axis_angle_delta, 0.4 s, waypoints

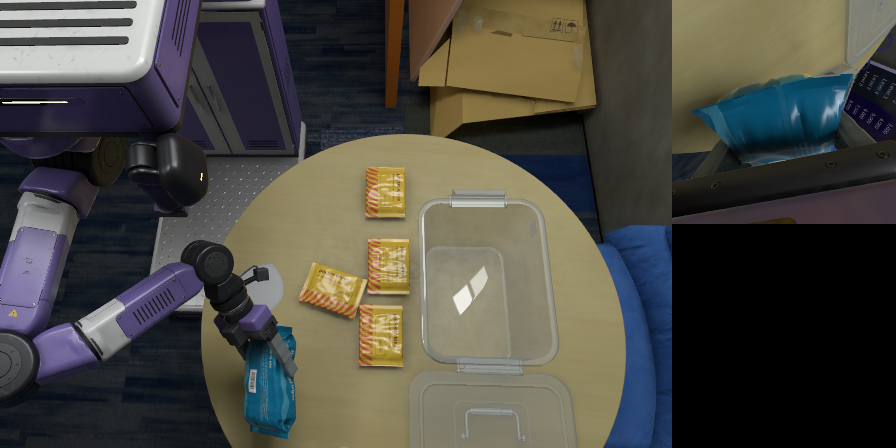R 641 327 133, 59 38 -71, 11 83 54, 80. Camera 773 517 1209, -38 -7 -92, -3 100 -6

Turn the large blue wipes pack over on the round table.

position: 1.0 1.5 3.0; rotation: 0.81 0.51 -0.29 33.8; gripper: 7.5
